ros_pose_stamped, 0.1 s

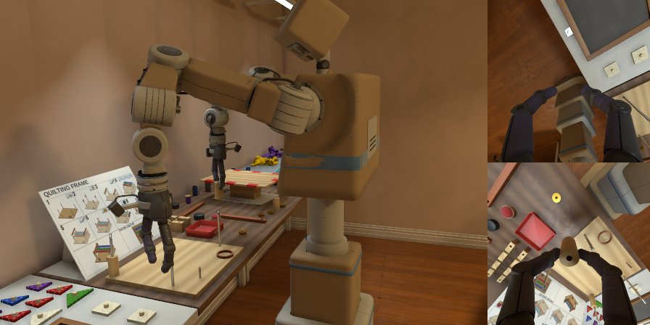R 405 -78 220, 1 -1 -100, -71 70 -1, 23, tips 0 -19 145, 0 20 146. L 221 525 216, 0 0 -100, 89 -45 0, 37, tips 0 27 146, 0 -26 147. Base. Camera -252 1129 548, 41 -89 -18, -91 -41 -3
right_pose: {position: {x: 0.4046, y: -0.0777, z: 0.2197}, orientation: {x: -0.384, y: 0.923, z: -0.006, w: 0.004}}
right_gripper: {position: 0.0228}
right_thumb: {thumb_x: 0.0000, thumb_y: -0.0194, thumb_z: 0.1453}
right_index: {index_x: 0.0000, index_y: 0.0200, index_z: 0.1463}
left_pose: {position: {x: 0.2206, y: 0.5248, z: 0.2162}, orientation: {x: 0.852, y: 0.524, z: 0.000, w: 0.000}}
left_gripper: {position: 0.0372}
left_thumb: {thumb_x: 0.0000, thumb_y: 0.0273, thumb_z: 0.1457}
left_index: {index_x: 0.0000, index_y: -0.0265, index_z: 0.1466}
base: {forward: 0.0000, left: 0.0000, turn_left: 0.000}

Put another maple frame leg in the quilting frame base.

right_pose: {position: {x: 0.4044, y: -0.0776, z: 0.2199}, orientation: {x: -0.384, y: 0.923, z: -0.006, w: 0.005}}
right_gripper: {position: 0.0080}
right_thumb: {thumb_x: 0.0000, thumb_y: -0.0074, thumb_z: 0.1408}
right_index: {index_x: 0.0000, index_y: 0.0004, index_z: 0.1386}
left_pose: {position: {x: 0.2204, y: 0.5249, z: 0.2161}, orientation: {x: 0.852, y: 0.523, z: 0.000, w: 0.000}}
left_gripper: {position: 0.0374}
left_thumb: {thumb_x: 0.0000, thumb_y: 0.0270, thumb_z: 0.1457}
left_index: {index_x: 0.0000, index_y: -0.0262, index_z: 0.1465}
base: {forward: -0.0198, left: 0.0257, turn_left: 0.022}
